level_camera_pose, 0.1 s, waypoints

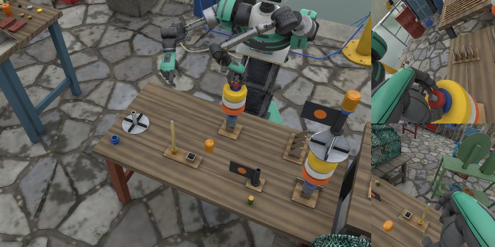R -58 1112 1234, 31 94 -12, -36 0 -93, 39, tips 15 10 115, 15 84 116, 6 43 74, -10 40 66, -22 40 59. L 226 1163 1263, 1 100 -1, -99 1 -12, 31, tips 14 -22 124, 24 -69 125, 6 -68 125, -9 -40 62, -21 -40 56. Base. Camera 1523, -1 76 65, 100 2 0
R486778559531594488464500407039t500500500i500500500m500500500r500500500l500500500 L557791566501600499401501488031t500500500i500500500m500500500r500500500l500500500 B500500500

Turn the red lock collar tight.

R486778558531594488464500407039t501500500l500500499 L557791566501600499400501509017t501487497i499507498m500505498r500500496l500499497
